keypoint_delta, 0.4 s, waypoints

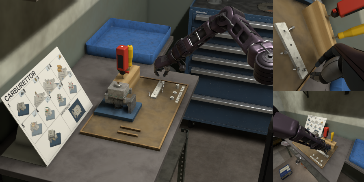R 127 1038 1823, 2 93 37, -100 -1 6, 7, tips 13 25 105, 13 53 105, 6 36 63, -8 33 55, -18 33 50. Base. Camera 2002, 1 53 85, 100 -1 0

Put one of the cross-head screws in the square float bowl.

R500533498497500501506500500t500500500i500500500m500500500l500500500 B500500500
